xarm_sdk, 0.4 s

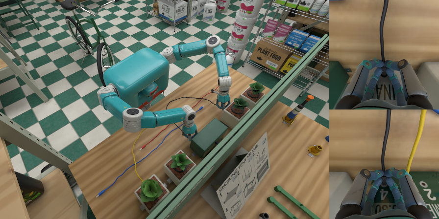R 540 -57 875, 20 -2 -98, 74 65 14, 12, tips 0 -10 122, 11 0 121, 0 15 122, -14 0 122. L 562 277 875, 23 -2 -97, -64 75 -17, 11, tips 0 10 122, 11 0 122, 0 -14 123, -14 0 123. Base. Camera 770 -479 1791, -43 41 -80, 72 69 -3
right.set_servo_cartesian([539.9, -57.4, 874.7, 172.0, 8.7, 130.2])
right.set_gripper_position(78)
right.move_thumb(0.0, -10.5, 121.7)
right.move_index(10.5, 0.0, 121.4)
right.move_middle(0.0, 14.6, 122.3)
right.move_ring(-14.1, 0.0, 122.4)
left.set_servo_cartesian([562.5, 276.6, 875.2, -170.1, 9.1, -138.2])
left.set_gripper_position(75)
left.move_thumb(0.0, 10.5, 121.7)
left.move_index(10.5, 0.0, 121.8)
left.move_middle(0.0, -14.1, 122.9)
left.move_ring(-14.5, 0.0, 122.9)
base.move(0.0, 0.0, 0.0)

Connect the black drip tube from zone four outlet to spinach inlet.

right.set_servo_cartesian([539.7, -57.5, 873.8, 164.6, 15.4, 128.7])
right.set_gripper_position(165)
right.move_thumb(0.0, -19.6, 123.7)
right.move_index(19.8, 0.0, 123.5)
right.move_middle(0.0, 18.3, 123.4)
right.move_ring(-18.2, 0.0, 123.4)
left.set_servo_cartesian([562.0, 277.6, 873.7, -163.6, 15.3, -136.9])
left.set_gripper_position(162)
left.move_thumb(0.0, 19.6, 123.3)
left.move_index(19.9, 0.0, 123.3)
left.move_middle(0.0, -18.4, 123.0)
left.move_ring(-18.2, 0.0, 123.0)
